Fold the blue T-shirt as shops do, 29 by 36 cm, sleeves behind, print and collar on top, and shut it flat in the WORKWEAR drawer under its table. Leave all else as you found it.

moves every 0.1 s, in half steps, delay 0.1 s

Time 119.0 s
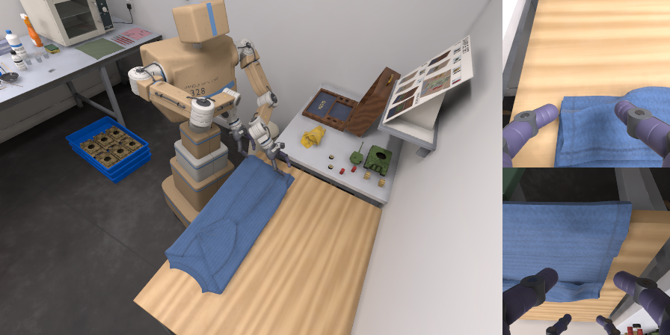C548 R523730481552580470550500586049t500466646i500532647e467656458 L567730456566564461450500414050t500534646i500467646e542695544

hold
hold
R500504500 L498504499
R501510498e500494500 L498508499
R503516497e501494498 L499516498
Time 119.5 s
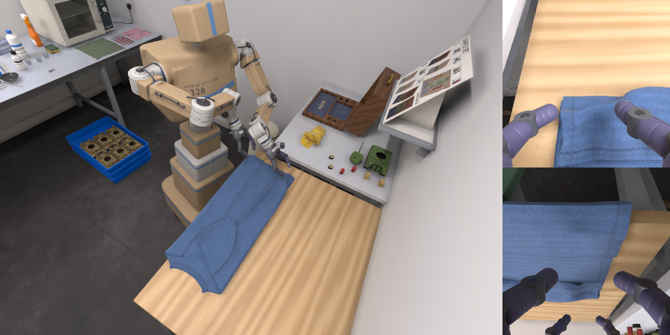C548 R523730481552580470550500587049t500466646i500532647e467656458 L567730455566564461450500414050t500534646i500467646e542695544

R507518496501500502500e499498496 L501520498501500502500
R510522494e497508495 L501524498
R508524494501500502500e497510495 L499524496501500502500
R505524495 L499524498
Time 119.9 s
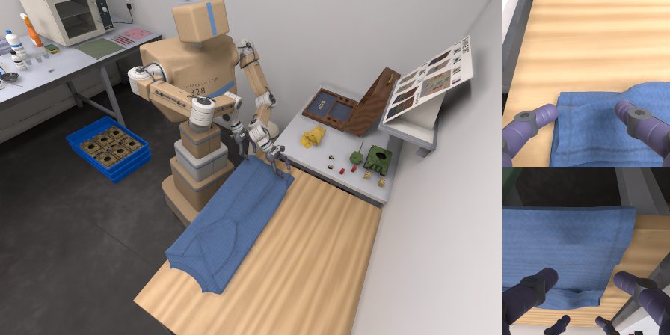C548 R525735480551581470550500586049t500466646i500532647e468656459 L568735455565565462450500414050t500534646i500467646e540696543

R505524497501498502500 L499524498501500502500
R502524501 L500526500
R498524499502500501500e491528494 L498524501
R498522501 L498520501500500500500
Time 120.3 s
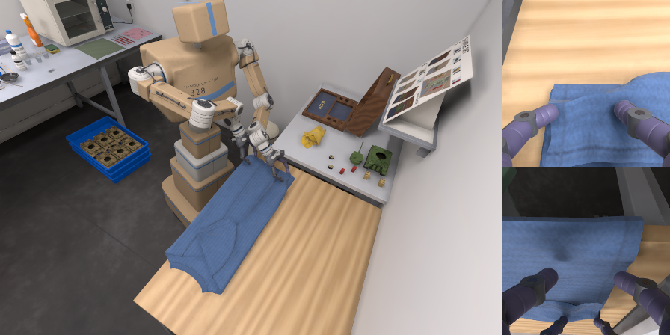C548 R526740479550582471550500587049t500466646i500532647e467659459 L568741454564567463450500413050t500534646i500467646e537697543

R498518501 L498516501
R498510501 L498510501
R498506501 L498506501
Ri500501500 Li500500501
